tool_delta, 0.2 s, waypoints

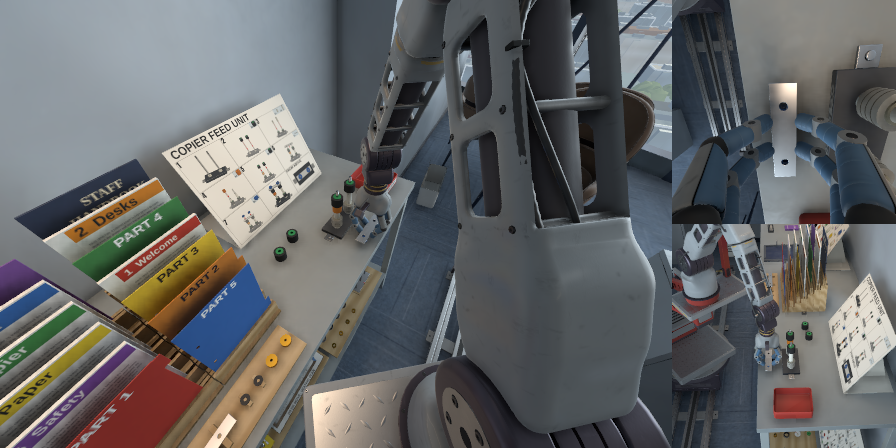R 99 553 497, 0 100 0, -85 0 52, 23, tips 18 -19 146, 18 20 146, -18 20 146, -18 -19 146. Head -9 47. Camera 574, 0 73 68, 100 0 0

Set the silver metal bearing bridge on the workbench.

R500500502500500500501t500499500i500501500m500501500r500499500 E499500
